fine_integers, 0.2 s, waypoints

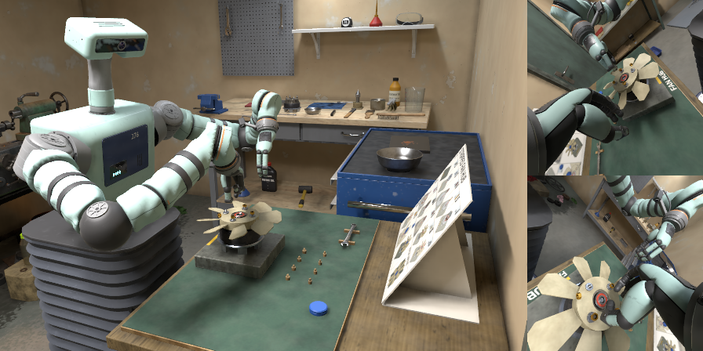R 426 -12 177, 1 0 -100, -3 100 0, 10, tips 15 23 91, 14 55 92, 5 37 62. L 432 171 194, 0 0 -100, -34 94 0, 16, tips 13 -25 105, 20 -54 105, 6 -54 105. Base. Camera 885 -912 583, -37 87 -32, 93 37 -4
42620,-1193,17688,-419,31345,-36,1017,1450,2309,9052,1450,5513,9208,545,3659,6209,43185,17059,19383,5429,-30935,29,1601,1255,-2518,10481,2004,-5367,10517,576,-5393,10490,0,0,0

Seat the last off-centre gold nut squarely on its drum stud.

41104,-1852,17811,4239,31013,37,1068,1457,2296,9049,1450,5509,9202,544,3664,6226,43191,17098,19363,5408,-30961,-30,1623,1232,-2448,10391,2006,-5363,10514,550,-5443,10564,11,4,-6
